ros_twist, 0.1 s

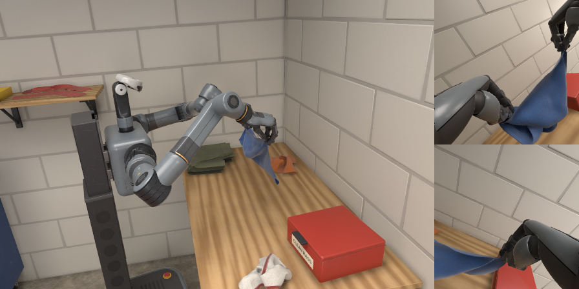R 488 -433 406, 28 18 -94, 93 -30 22, 0, tips 14 42 123, 23 47 124, 6 51 126, -13 47 121. L 536 -191 373, 23 -34 -91, -80 47 -37, 0, tips 15 -41 124, 23 -46 123, 6 -54 126, -13 -50 121. Base. Camera -79 -1425 844, 33 87 -37, 92 -38 -6

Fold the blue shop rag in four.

right_twist: {linear: {x: 0.000, y: 0.000, z: 0.000}, angular: {x: 0.00, y: 0.00, z: 0.00}}
right_gripper: {position: 0.000}
right_thumb: {thumb_x: 0.000, thumb_y: 0.000, thumb_z: 0.000}
right_index: {index_x: 0.000, index_y: 0.000, index_z: 0.000}
right_middle: {middle_x: 0.000, middle_y: 0.000, middle_z: 0.000}
right_ring: {ring_x: 0.000, ring_y: 0.000, ring_z: 0.000}
left_twist: {linear: {x: 0.000, y: 0.000, z: 0.000}, angular: {x: 0.00, y: 0.00, z: 0.00}}
left_gripper: {position: 0.026}
left_thumb: {thumb_x: -0.009, thumb_y: 0.167, thumb_z: 0.008}
left_index: {index_x: 0.021, index_y: -0.130, index_z: 0.003}
left_middle: {middle_x: 0.000, middle_y: -0.067, middle_z: 0.009}
left_ring: {ring_x: -0.002, ring_y: -0.029, ring_z: -0.008}
cmd_vel: {linear: {x: 0.000, y: 0.000}, angular: {z: 0.00}}
